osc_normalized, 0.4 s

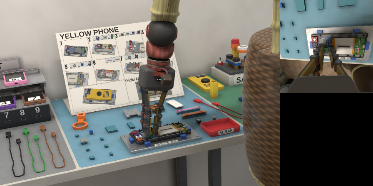R 445 218 850, 5 16 -99, -19 -97 -17, 15. Base. Camera -623 825 1386, 83 -45 -33, -50 -87 -7

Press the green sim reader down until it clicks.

[0.014, 0.084, 0.021, 0.011, 0.005, -0.001, 0.77, 0.000, 0.000, 0.000]
